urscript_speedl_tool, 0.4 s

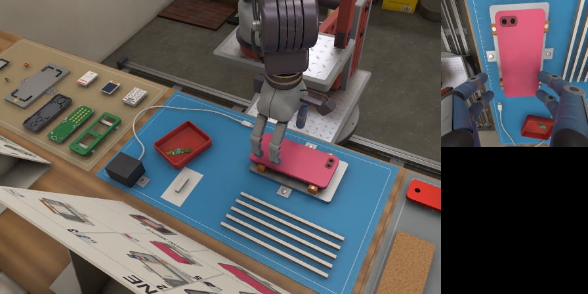R 51 543 475, -3 100 3, -54 1 -84, 84, tips 18 -53 147, 18 47 146, -18 47 146, -18 -47 147. Camera 1404, -9 76 65, 99 12 0

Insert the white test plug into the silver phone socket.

speedl(in_tool([-0.079, -0.027, 0.008, 0.01, -0.05, 0.01]), a=5)
rq_move(146)
set_thumb([0.000, 0.028, -0.015])
set_index([0.000, -0.035, -0.036])
set_middle([0.000, -0.035, -0.036])
set_ring([0.000, 0.035, -0.036])
